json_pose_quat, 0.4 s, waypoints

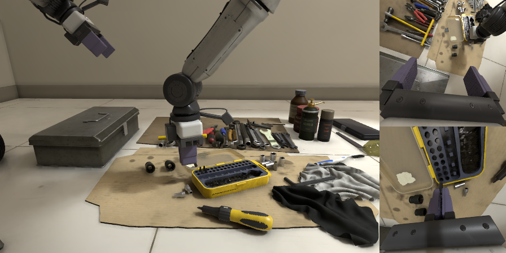R 188 -92 70, 0 -5 -100, -99 -14 1, 4. L 389 115 328, -8 -66 -75, -100 5 6, 94. Base. Camera -337 -18 322, 94 -14 -31, -15 -99 -1
{"right": {"position": [0.188, -0.092, 0.070], "rotation": [0.019, 0.753, -0.657, 0.015], "gripper": 0.004}, "left": {"position": [0.389, 0.115, 0.328], "rotation": [0.276, 0.651, -0.671, 0.225], "gripper": 0.094}, "base": [0.000, 0.000, 0.000]}

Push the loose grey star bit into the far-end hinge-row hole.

{"right": {"position": [0.187, -0.093, 0.066], "rotation": [0.020, 0.753, -0.657, 0.016], "gripper": 0.000}, "left": {"position": [0.389, 0.113, 0.328], "rotation": [0.276, 0.651, -0.670, 0.225]}}
